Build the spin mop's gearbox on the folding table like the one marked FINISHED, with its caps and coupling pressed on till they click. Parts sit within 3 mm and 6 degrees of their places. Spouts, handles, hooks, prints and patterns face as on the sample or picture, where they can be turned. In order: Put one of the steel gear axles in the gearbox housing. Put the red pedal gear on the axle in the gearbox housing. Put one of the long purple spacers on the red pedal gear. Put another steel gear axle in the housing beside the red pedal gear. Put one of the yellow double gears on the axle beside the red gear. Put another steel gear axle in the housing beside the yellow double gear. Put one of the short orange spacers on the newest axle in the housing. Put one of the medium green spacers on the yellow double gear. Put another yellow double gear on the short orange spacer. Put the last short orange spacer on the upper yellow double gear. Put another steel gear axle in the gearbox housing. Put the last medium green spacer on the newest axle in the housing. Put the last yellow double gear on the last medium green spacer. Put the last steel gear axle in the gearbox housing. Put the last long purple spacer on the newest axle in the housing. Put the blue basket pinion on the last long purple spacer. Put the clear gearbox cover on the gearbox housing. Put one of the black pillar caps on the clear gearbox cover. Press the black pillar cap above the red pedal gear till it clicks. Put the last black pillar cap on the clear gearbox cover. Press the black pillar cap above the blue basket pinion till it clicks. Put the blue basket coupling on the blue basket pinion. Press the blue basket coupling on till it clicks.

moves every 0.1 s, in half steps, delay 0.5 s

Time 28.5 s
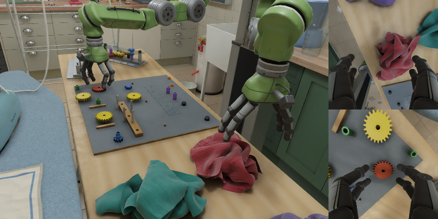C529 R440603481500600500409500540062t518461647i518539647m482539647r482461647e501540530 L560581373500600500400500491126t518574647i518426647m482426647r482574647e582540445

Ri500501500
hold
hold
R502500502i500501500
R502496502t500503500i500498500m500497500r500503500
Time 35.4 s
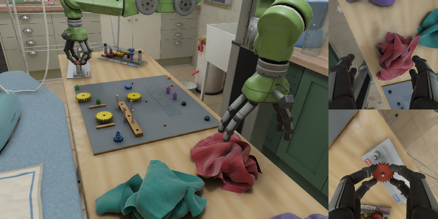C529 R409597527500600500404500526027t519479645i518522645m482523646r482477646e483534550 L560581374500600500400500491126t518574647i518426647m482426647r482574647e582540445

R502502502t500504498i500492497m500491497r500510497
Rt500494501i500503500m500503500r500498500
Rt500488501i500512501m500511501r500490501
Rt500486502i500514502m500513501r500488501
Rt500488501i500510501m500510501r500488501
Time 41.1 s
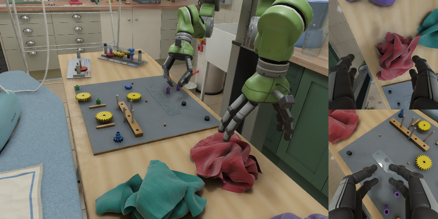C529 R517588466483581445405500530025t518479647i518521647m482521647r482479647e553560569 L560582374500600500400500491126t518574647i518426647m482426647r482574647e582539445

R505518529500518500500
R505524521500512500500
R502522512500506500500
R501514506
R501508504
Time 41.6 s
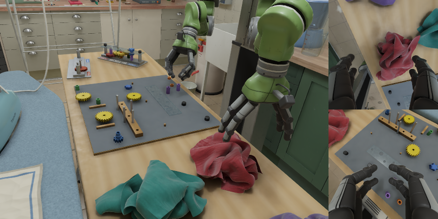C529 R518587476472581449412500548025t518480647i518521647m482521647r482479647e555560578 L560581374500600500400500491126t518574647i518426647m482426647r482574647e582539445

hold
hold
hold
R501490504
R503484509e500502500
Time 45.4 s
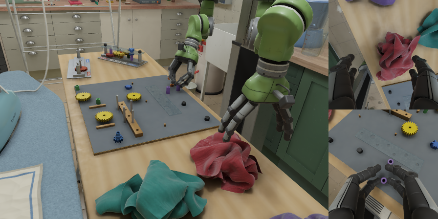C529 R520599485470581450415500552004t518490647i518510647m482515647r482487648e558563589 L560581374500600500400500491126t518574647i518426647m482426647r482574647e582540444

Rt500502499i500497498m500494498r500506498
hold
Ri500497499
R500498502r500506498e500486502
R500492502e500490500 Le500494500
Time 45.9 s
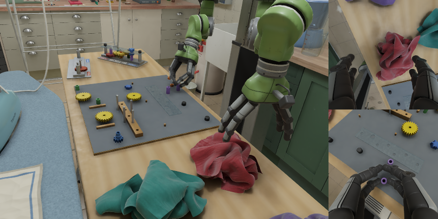C529 R520599485470581450415500552000t518493646i518506646m482515647r482488646e558563589 L560581374500600500400500491126t518574647i518426647m482426647r482574647e582540444

R499484504
R493474507
R482466509500502500500
R465466514500506500500
R450468520500510500500
R433472527500512500500
R417474533500514502500
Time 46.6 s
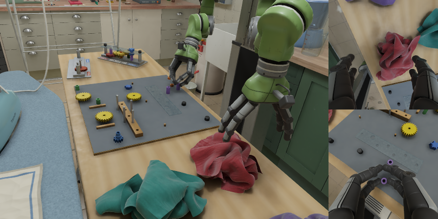C529 R520597485470581450415500552000t518493646i518506646m482515647r482488646e558561589 L560581374500600500400500491126t518574647i518426647m482426647r482574647e582539445

R405478537500516502500
R398480538500516500500
R394480539500516500500
R396482539502518502500
R396484539502518502500
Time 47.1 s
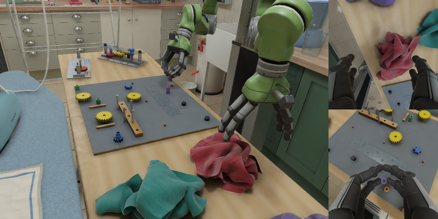C529 R504589490466581453419500559000t518493646i518506646m482515647r482488646e561560585 L560581374500600500400500491126t518574647i518426647m482426647r482574647e582539445

R396486539500518502500
R396486541500518502500
R396486541500518502500
R396486539500518500500
R394486539500518500500
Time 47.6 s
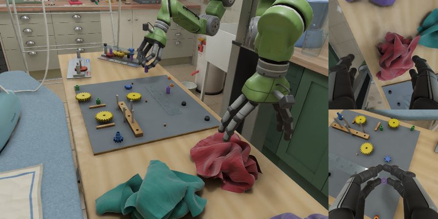C529 R480585499460582458428500569000t518493646i518506646m482515647r482488646e557559574 L560581374500600500400500491126t518574647i518426647m482426647r482574647e582539445

R394486539500518502500
R396486539502518502500
R398488540502518502500
R400492538500518502500
R407496535500516502500
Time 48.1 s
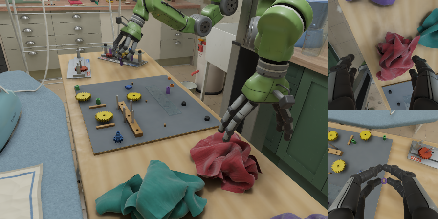C529 R449581510454582465440501580000t518493646i518506646m482515647r482488646e542557565 L560581374500600500400500491126t518574647i518426647m482426647r482574647e582539445

R416498531500514502500
R429504527500514502500
R442508521500512502500
R455512515500508502500
R468516511500506502500
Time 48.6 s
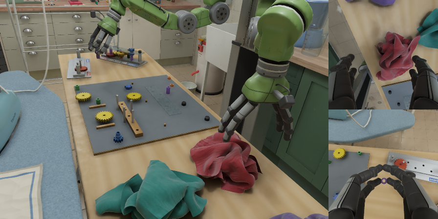C529 R423579520449582473453500588000t518493646i518506646m482515647r482488646e524553561 L560581374500600500400500491126t518574647i518426647m482426647r482574647e582539445

R483516507
R493512505
R500506502
hold
hold
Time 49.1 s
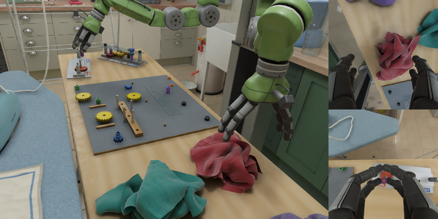C529 R408581525447582477460500592000t518493646i518506646m482515647r482488646e513550560 L560581374500600500400500491126t518574647i518426647m482426647r482574647e582539445

hold
hold
R502502502
R502504500
R502506500
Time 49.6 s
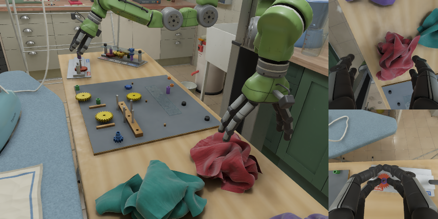C529 R407583526446581477461500592000t518493646i518506646m482515647r482488646e513551560 L560581374500600500400500491126t518574647i518426647m482426647r482574647e582539445

R500504502
R502506502
R502506502
hold
hold
hold
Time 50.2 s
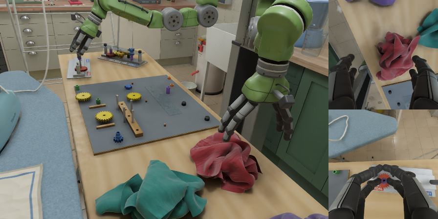C529 R407584526446581477461500592000t518493646i518506646m482515647r482488646e513551560 L560581374500600500400500491126t518574647i518426647m482426647r482574647e582539445

R502506502
R502516502
R502524502
R502528502
R502528502
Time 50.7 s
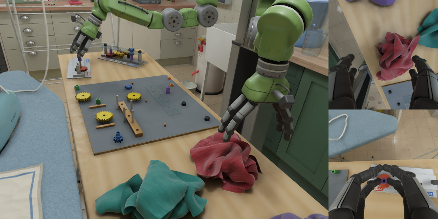C529 R407585526446581477461500592000t518493646i518506646m482515647r482488646e513552560 L560581374500600500400500491126t518574647i518426647m482426647r482574647e582539445

R502524502
R502516502
R502510502i500497499
Rt500499500i500501500m500497499r500503499
Rt500493501i500508501m500501500r500497500
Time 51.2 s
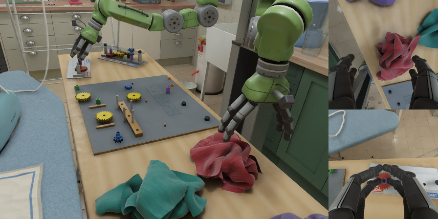C529 R407592526446581477461500592000t518493646i518506646m482515647r482488646e514554560 L560581374500600500400500491126t518574647i518426647m482426647r482574647e582539445

Rt500489501i500512501m500504500r500493500
Ri500511501m500504500r500493500
Rt500494500i500507500
Rr500498500
hold
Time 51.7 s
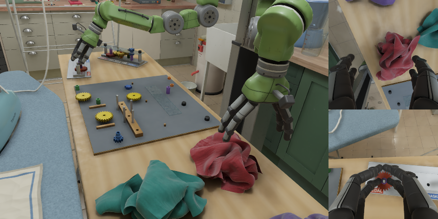C529 R407594526446581477461500592001t518491646i518508646m482516647r482487647e514555560 L560581374500600500400500491126t518574647i518426647m482426647r482574647e582539445

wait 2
R502490502
R502480500
R505470497
R508464489500498500500t500501500m500499500
R518466475500492500500
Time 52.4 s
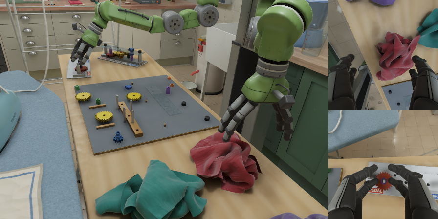C529 R407594526446581477461500592023t518480647i518519647m482519647r482481647e514555560 L560581374500600500400500491126t518574647i518426647m482426647r482574647e582539445

R529468458502486500500
R543474438500482500500
R551474423500478500500
R557482416500476500500
R559486413500476500500
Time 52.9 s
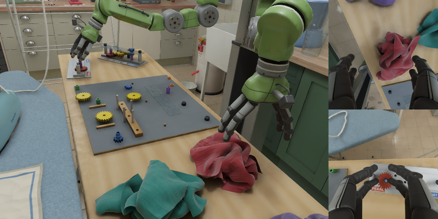C529 R408587523447581476459500591022t518481647i518519647m482519647r482481647e514552560 L560581374500600500400500491126t518574647i518426647m482426647r482574647e582539445

R559490413498474500500
R559490413498474500500
R559490413500474498500
R561492411500474498500
R559494411498474500500
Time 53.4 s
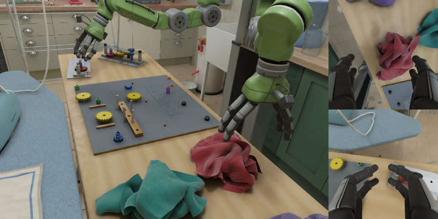C529 R423582500452581466441499581022t518481647i518519647m482519647r482481647e519552555 L560581374500600500400500491126t518574647i518426647m482426647r482574647e582539445

R559494411498474500500
R559494413498474500500
R561494413500474500500
R561498415500474500500
R557498416498476500500
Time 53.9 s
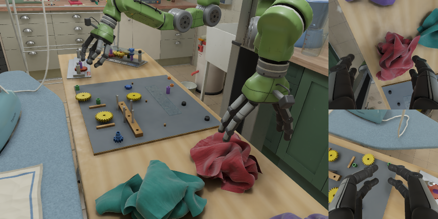C529 R439580476462581456424499565022t518481647i518519647m482519647r482481647e522550549 L560581373500600500400500491126t518574647i518426647m482426647r482574647e582539445

R553502424498478500500
R548504433498480500500e497498467
R540508444498482500500e497502469 Le498500498
R534512453500486500500
R526514466500490500500
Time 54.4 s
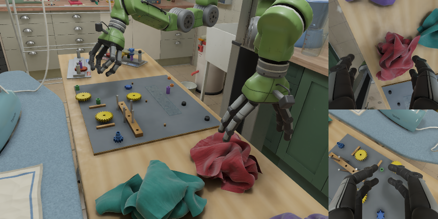C529 R454580453472581449412499547022t518481647i518519647m482519647r482481647e523548540 L560581373500600500400500491126t518574647i518426647m482426647r482574647e582539445

R518516477498492500500
R510514488
R507512497500498500500
R502506502
hold
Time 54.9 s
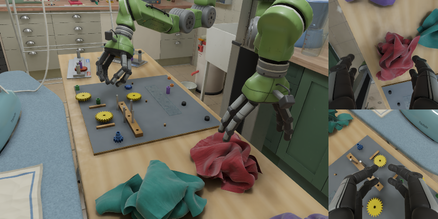C529 R463582440479582446407499536022t518481647i518519647m482519647r482481647e523548533 L560581373500600500400500491126t518574647i518426647m482426647r482574647e582539445

hold
R502498502
hold
R504500503
R505504505
